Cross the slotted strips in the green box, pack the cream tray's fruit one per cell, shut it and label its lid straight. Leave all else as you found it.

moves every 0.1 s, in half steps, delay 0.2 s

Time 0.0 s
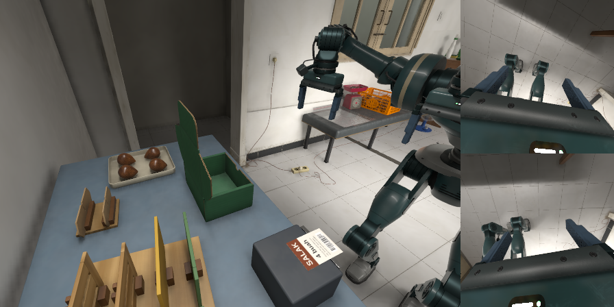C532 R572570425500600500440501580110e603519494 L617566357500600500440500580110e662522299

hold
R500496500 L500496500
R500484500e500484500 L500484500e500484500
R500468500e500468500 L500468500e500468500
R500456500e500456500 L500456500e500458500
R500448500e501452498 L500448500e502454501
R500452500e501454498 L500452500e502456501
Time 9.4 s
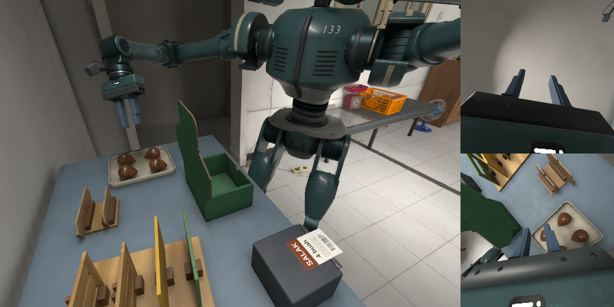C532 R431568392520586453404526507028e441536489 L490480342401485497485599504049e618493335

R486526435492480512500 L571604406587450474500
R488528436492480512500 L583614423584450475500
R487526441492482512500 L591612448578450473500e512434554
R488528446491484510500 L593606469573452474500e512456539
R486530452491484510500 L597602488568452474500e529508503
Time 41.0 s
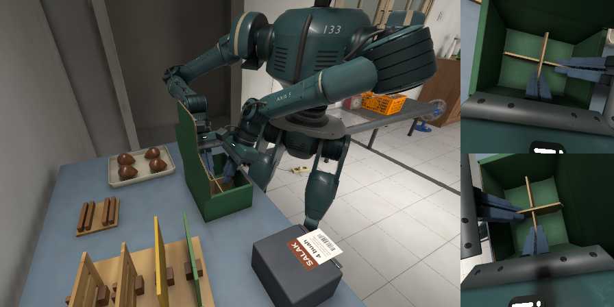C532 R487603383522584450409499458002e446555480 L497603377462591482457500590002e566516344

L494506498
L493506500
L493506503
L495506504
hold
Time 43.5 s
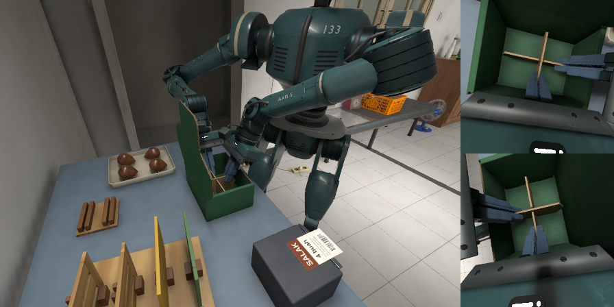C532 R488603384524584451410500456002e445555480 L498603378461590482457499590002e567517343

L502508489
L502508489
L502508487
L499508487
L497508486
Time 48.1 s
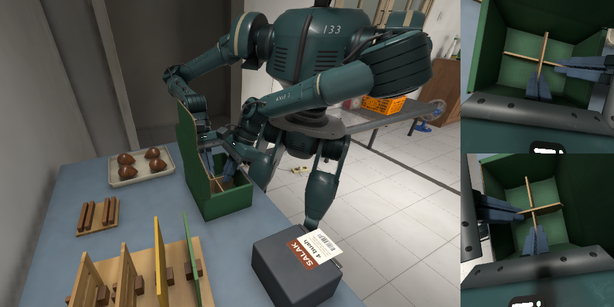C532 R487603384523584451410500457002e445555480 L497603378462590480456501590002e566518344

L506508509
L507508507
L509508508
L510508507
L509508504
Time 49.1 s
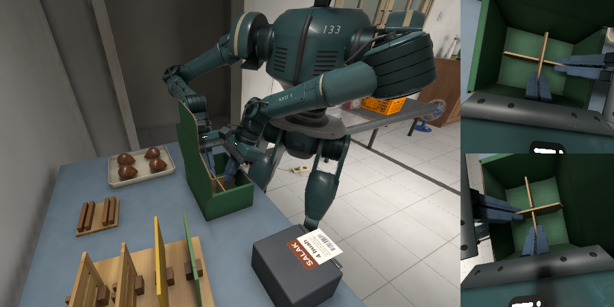C532 R488603384524584451410500456002e445555480 L498603378461590481456499590002e567518343

L509510494
L510508492
L509510490498498496500
L508510488
L506508487
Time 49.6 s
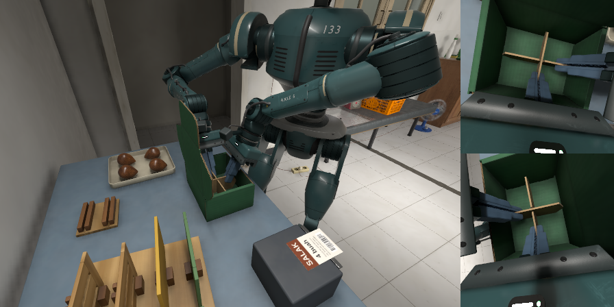C532 R488603383524584451410500456002e446555480 L499603378460590483457498590002e568518342

L506508484
L507510483
L504510483
L503508485498498496500
L502508489498502496500
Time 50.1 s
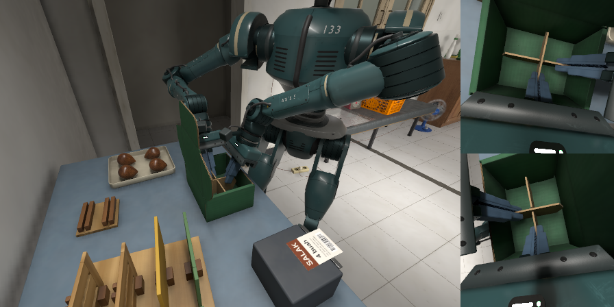C532 R488603383524584451410500456002e446556479 L499603377460590483458498591002e569518342

L502510494497506498500
L501508498497506498500
L500508500498504499500
L499508502
hold
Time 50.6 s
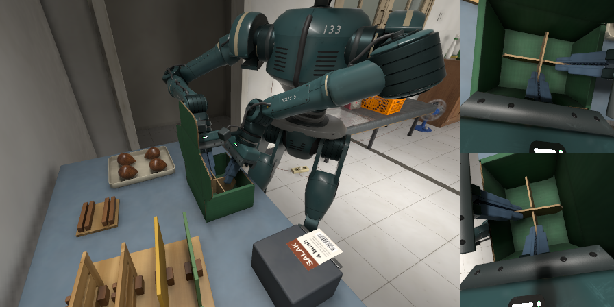C532 R488603383524584451410500457002e446555480 L499603377460590484463500593002e569518342

L501508503
hold
L500508500
L498508499
L499508497
L498508496
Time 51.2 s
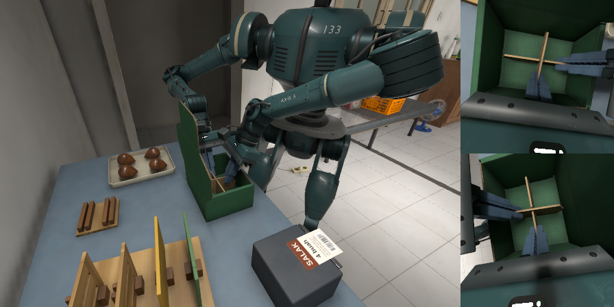C532 R488603383524584451410500457002e446555480 L498603377460590484463500593002e568518342

L496506495
L497506493
L496508492
L496508492
L496506492
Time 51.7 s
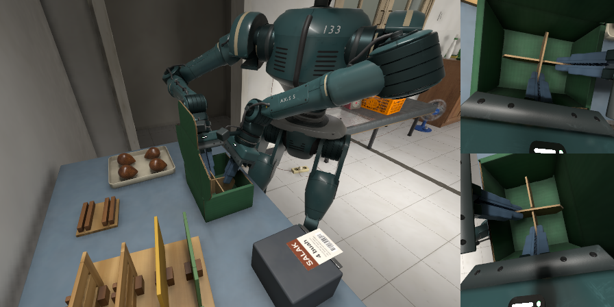C532 R487603383523584451410500457002e446555480 L498603377460591485463499593002e568518342

L494506491
hold
L496508492
L496508492
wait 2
R500500500500500500500 L500500500500500500500
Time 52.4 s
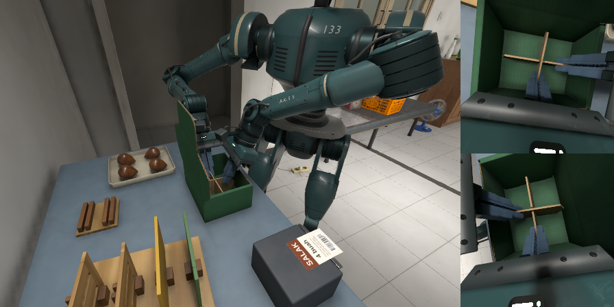C532 R487603383522584450409499458002e446555480 L497603376460591485463499593002e568518342

hold
hold
R500500500
R500500500500500500518 L500502500500500500518
hold
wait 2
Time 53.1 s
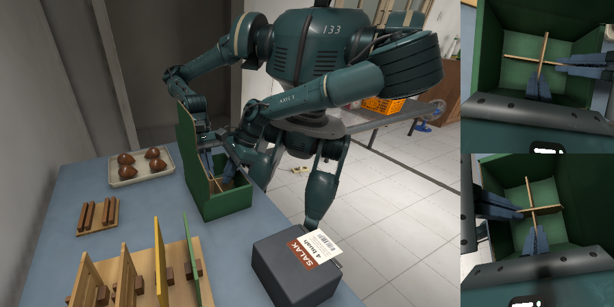C532 R487603383522584450409499458007e445555480 L497603376460591485463499593002e568518342

R500498500 L500498500
R501480503501498498500 L499482497498498499500
R503458507501498498535 L501464496498498499508
R502438511501504498500 L506446494
R501430513504512498500 L511434491500502500500e522450493
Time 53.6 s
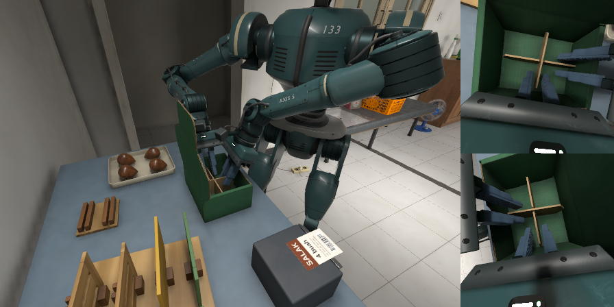C532 R487600383523584451410500457020e445553480 L497601376461591484463500593024e569515342

R503442514509524494500 L521430473501506498500
R503460517513538492500 L532432452501510496500
R498474525516546491500 L541434439501512496500
R488484533518550491500 L545434434501514496500
R475494541519552489500 L546436432501514496500
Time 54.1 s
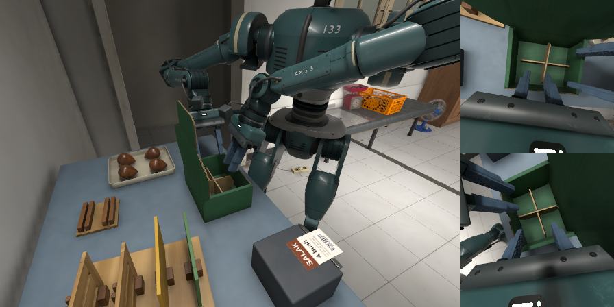C532 R487586387518586452404505474055e443550479 L502585370461591486466500594028e578504338

R462502549519554489500 L544436431501514496500
R446512555518556491500 L544436431500514493500
R435518557518556491500 L544436431500514493500e573478499
R420524557518554491500 L542438434501512496500
R411528553518554491500 L541442439501512496500
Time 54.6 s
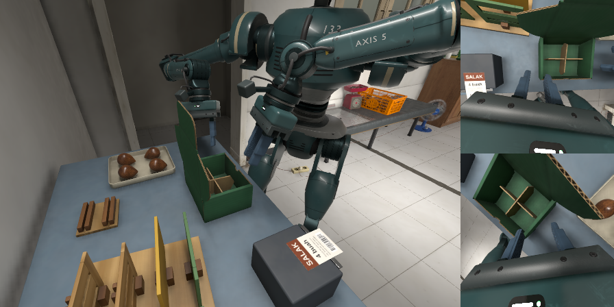C532 R479585399505593462404515524055e442544486 L514567352463593492479501598028e602496334

R403528543517554492500 L532456452501510496500
R399524528516554494500 L520470467499506497500
R408514503513550495500 L508486484
R425504479511544495500 L503496495
R447496467509534497500 L501500498
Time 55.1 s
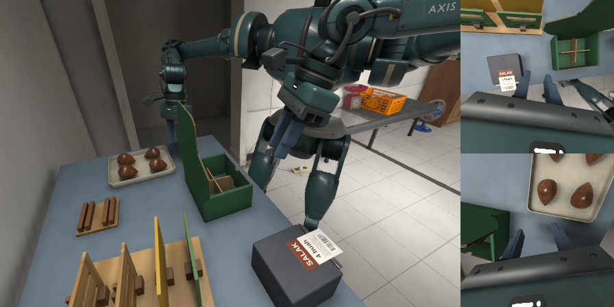C532 R455592411497597478430514570055e443533497 L523554338466594496489500599028e616494334

R465492469507524497500
R483494482503512499500
R494498494
hold
hold
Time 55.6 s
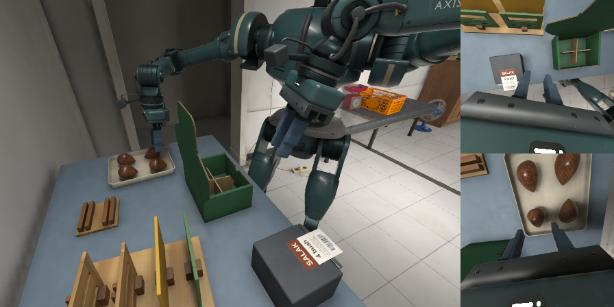C532 R442592405496599486453511588055e442541488 L524553337466594495489501599028e616494334

R498516496500500500497
R496532492
R497544491
R497548491
R496548492
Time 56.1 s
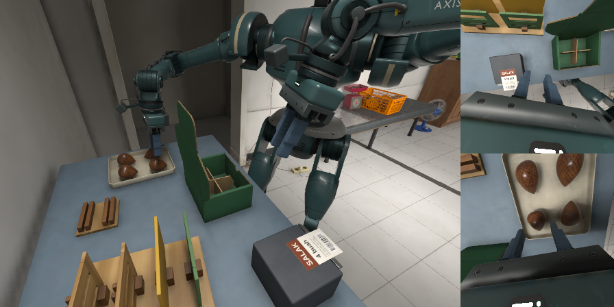C532 R441596404496599486453511588052e442543487 L524553337466594495488501599028e616494334

R497544493
R499536494
R498528496
R498516499
hold
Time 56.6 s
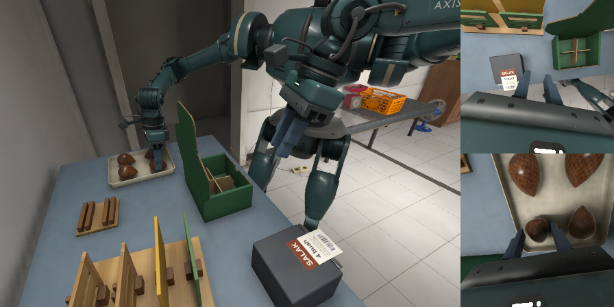C532 R440608402496599486454511588052e444548485 L524553337466594495489501599028e616494334

hold
R500498500499500502496
hold
R500500500
R500500500500500500496
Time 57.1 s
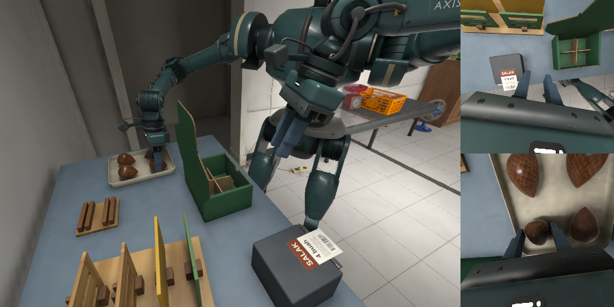C532 R440609402495599485453511588048e444549485 L524553337466594495489501599028e616494334

hold
R502500501501500498496
hold
R500500500500500500496
hold
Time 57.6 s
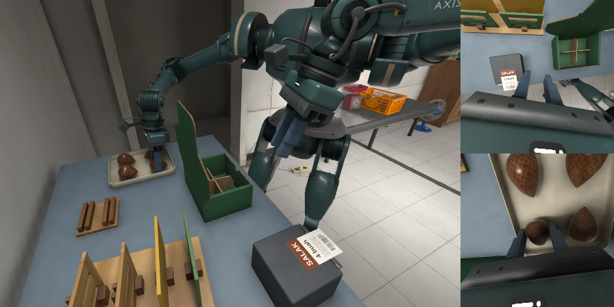C532 R440609402496599486453511588044e444549485 L524553337466594495489501599028e616494334

R500500500500500500496
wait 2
R500480500
R500456500500500500506e492480502
R504438505e489470505 L500500500500502500500
R512430515501498496500
R525428534501496491500
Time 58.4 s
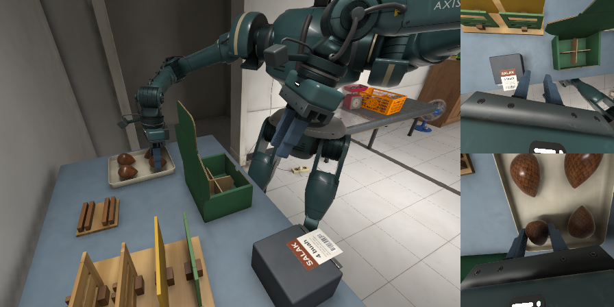C532 R440604402496599486453511588042e443547485 L524553337466594495489501599028e616494334

R541430550501494488500
R561438549500492486500
R579448536500492486500
R590462510499494490500
R595476484499496497500
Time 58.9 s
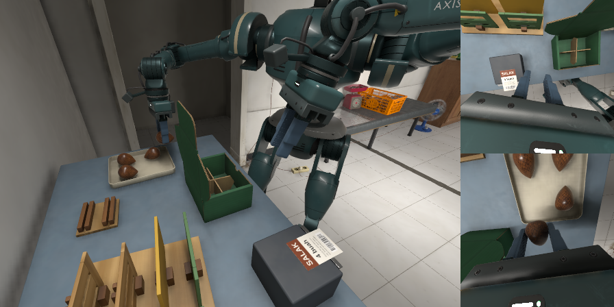C532 R449586411504599486450514586042e442535494 L523553337466594496489501599028e616495334

R588490458498498503500
R579500440497502508500
R569508426497504512500
R559512417494506516500e514556372
R549512410494506516500e514524375
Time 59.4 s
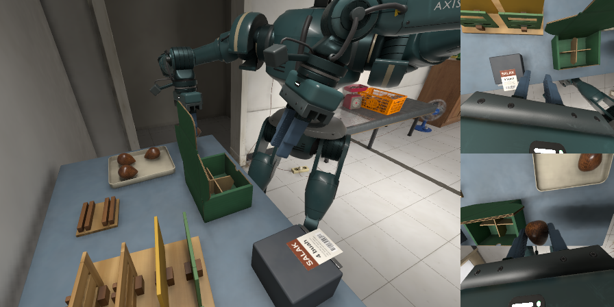C532 R473580406505599485448515584042e441544481 L523553337466594496489501599028e616495334

R539512406496506517500e514498379
R530514405495508518500e521492386
R524514403495508518500e528488394
R519512407496506517500e529482406
R515510414495504514500e532486420
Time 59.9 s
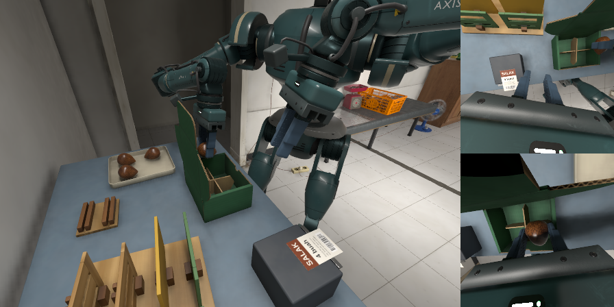C532 R485584381488598482452511587042e445551447 L523553337466594495489501599028e616494334

R510508435495504511500e528494444
R505506457497502508500
R502504479
hold
R500500500
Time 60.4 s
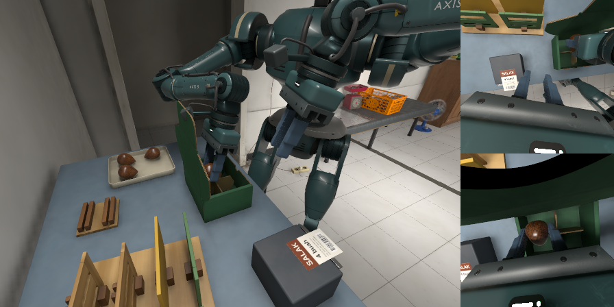C532 R489587361475595480455507589042e453548427 L523553337466594496489501599028e616494334

hold
R498502499
R493518496500502500500
R487538491
R487550491
R492554494
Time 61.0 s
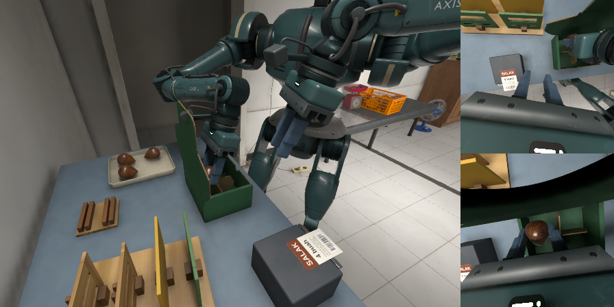C532 R488588360475595480455507589042e454549428 L524553337466594496489501599028e616494334

R497552498
R499548497
R502540497
R502532497
R500528500
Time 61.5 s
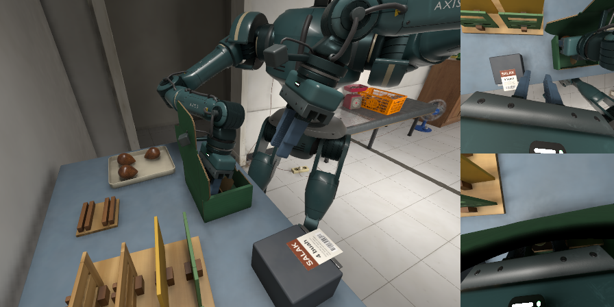C532 R486603359475595480455507589042e456555430 L523553337466594496489501599028e616494334

R499524502
R499514502
hold
hold
R500502500500500500510
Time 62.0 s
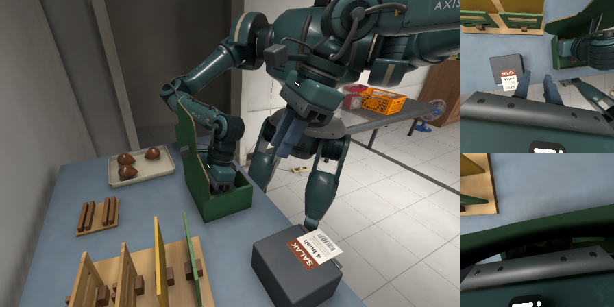C532 R486609358475595480455507589042e456557431 L524553337466594496489501599028e616494334

R500502500500500500505
hold
hold
R500488500e495490497
R499470502e492482494
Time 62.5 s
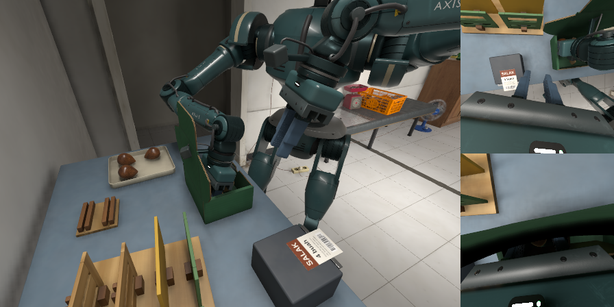C532 R486609358475595480455507589047e456557431 L523553337466594496489501599028e616494334

R499454502e491480496
R501448503e492480494
R504440505e490474493
R508434510501500498500
R508436527502500497511
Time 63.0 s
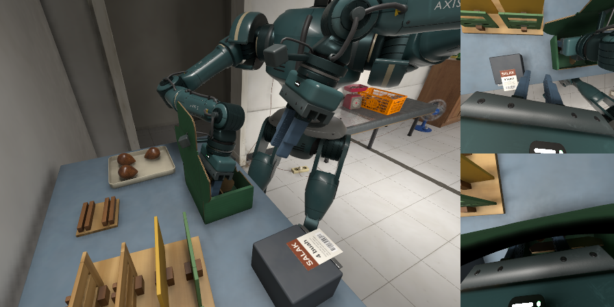C532 R486600359475595479455508589047e454553430 L523553337466594496489501599028e616494334

R507452551505500496500
R501468573507498493500e464470539
R495478590508498491500e456466557
R483482600509500490500
R473486600509500490500
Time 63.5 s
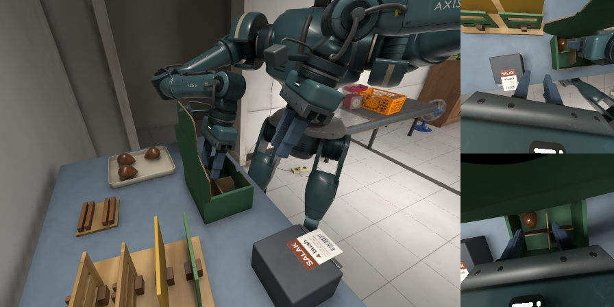C532 R488586369478596482455507589058e449547433 L524553337466594496489501599028e616495334

R461490597508498491500
R449490593510500492500
R441494588509502494500
R432498580507504497500
R423502571504504501500
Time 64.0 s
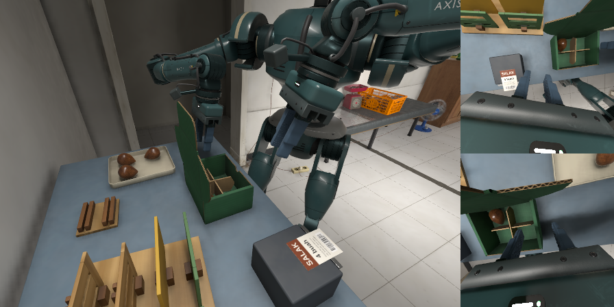C532 R479582396486598489454504589058e439541458 L523553337466594496489501599028e616494334

R416506564503506502500
R412512556501508506500
R407520548499510509500
R408528539498510511500
R412534530498512511500
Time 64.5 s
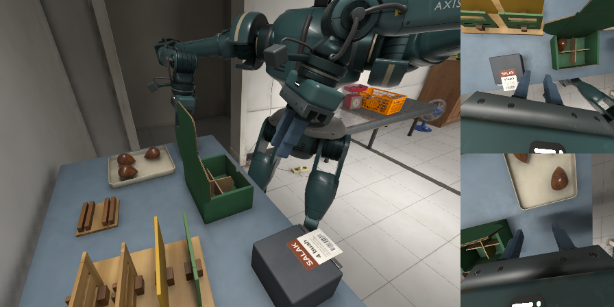C532 R456584415484599493459500591058e441529493 L523553337466594496489501599028e616494334

R427534518496510509500
R447526510497508508500
R471516504498504506500
R490506501
hold
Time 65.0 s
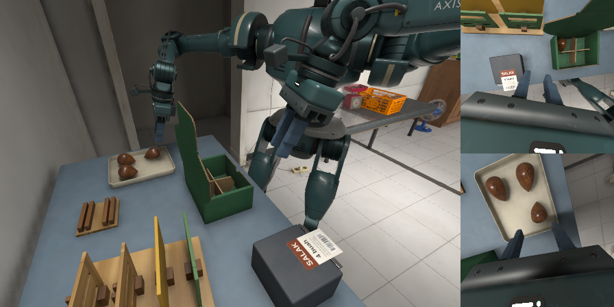C532 R438591421476597492467500594058e443525500 L523553337466594496489501599028e616494334

R500500500
hold
R497506501500498500497
R493518500500492500500
R487532501500488500500
R486546500500484500500
